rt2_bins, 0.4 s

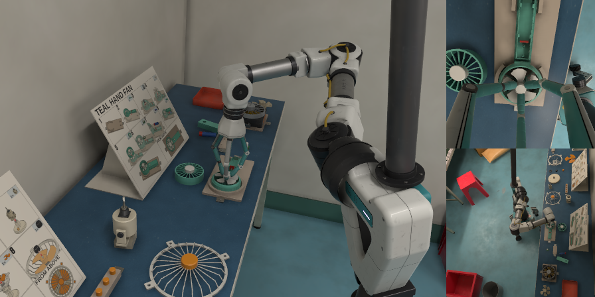R 294 -466 51, 0 0 -100, -66 75 0, 16, tips 0 -14 198, 12 7 198, -12 8 198. Base. Camera 548 600 760, -19 -85 -49, -98 17 8

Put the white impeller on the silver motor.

0 128 128 128 128 128 128 227 128 111 133 148 139 136 107 141 137 128 128 128
